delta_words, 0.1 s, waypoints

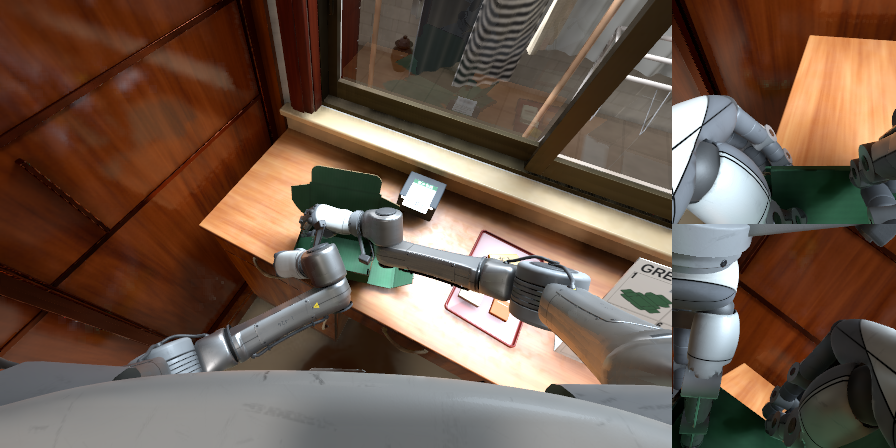R -79 719 418, -53 83 17, -79 -56 25, 0, tips 18 47 133, 25 56 136, 7 54 135, -12 55 131. L -109 769 365, 12 88 47, 98 -17 5, 22, tips 15 -31 134, 24 -67 134, 7 -72 135, -11 -72 131. Base. Head 2 58. Camera 815, 0 85 53, 100 0 0

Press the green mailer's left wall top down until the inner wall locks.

R down 1 away 1 tipaway 0t501509497i498492497m500497498r500500500 L up 1 away 1 tipaway 0 open 11t499506500i501493501m500495500r500499500 B500500500 E499500
